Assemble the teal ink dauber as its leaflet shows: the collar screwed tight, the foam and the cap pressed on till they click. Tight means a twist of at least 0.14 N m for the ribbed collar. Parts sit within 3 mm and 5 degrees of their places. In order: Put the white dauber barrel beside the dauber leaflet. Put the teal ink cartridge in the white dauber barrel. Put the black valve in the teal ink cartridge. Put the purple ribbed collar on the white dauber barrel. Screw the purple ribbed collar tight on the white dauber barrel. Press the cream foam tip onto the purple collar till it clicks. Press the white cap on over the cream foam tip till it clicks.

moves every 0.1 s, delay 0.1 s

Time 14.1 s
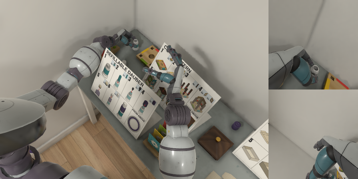C558 R524698404434493575574483564119t521487652i530630654m506630655e531763247 L498789517581558498497500400018t521470653i523417655m508446593e398749392

Lt501488497i502511497
Lm500500496
Lt501488498i502512497m500500496
Lm500500496
Lm500500496
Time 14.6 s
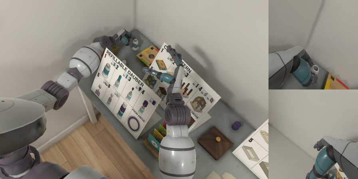C558 R524698404434493575574483564119t521487652i530630654m506630655e531763247 L498789517581558498497500400016t521468653i523418655m508446586e398749392

Lm500500496
L499499500
L496491499m500500496
L490482497500499500500
L476477494500496500500
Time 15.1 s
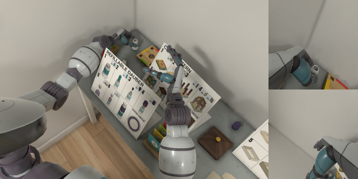C558 R524698404434493575574483564119t521487652i530630654m506630655e531763247 L496786516581558498498500400016t521468653i523418655m508446580e396751391

L464478489500493500500m500498499
L458479481500492500500
L457478474500491499500
L460479467499491499500
L464481462499492500500
